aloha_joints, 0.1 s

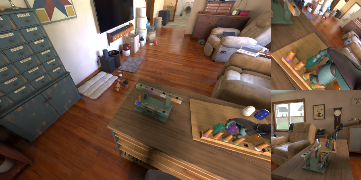R joints 90 61 81 102 -47 42 -24, 500 -207 142, 0 2 -100, 92 38 1, 40, tips 15 20 124, 23 74 125, 7 74 125, -10 40 66, -21 39 60. Torso joints 625. Base. Camera 16 185 736, 66 30 -69, 41 -91 0
[1.565, 1.070, 1.417, 1.776, -0.821, 0.726, -0.420, 0.41, 0.015, 0.020, 0.124, 0.023, 0.074, 0.125, 0.007, 0.074, 0.125, -0.010, 0.040, 0.066, -0.021, 0.039, 0.060, 0.625, 0.000, 0.000, 0.000]

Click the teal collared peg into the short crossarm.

[1.568, 1.135, 1.432, 1.719, -0.822, 0.800, -0.552, 0.42, 0.015, 0.019, 0.124, 0.023, 0.074, 0.125, 0.007, 0.075, 0.125, -0.010, 0.040, 0.065, -0.021, 0.039, 0.060, 0.625, 0.000, 0.000, 0.000]
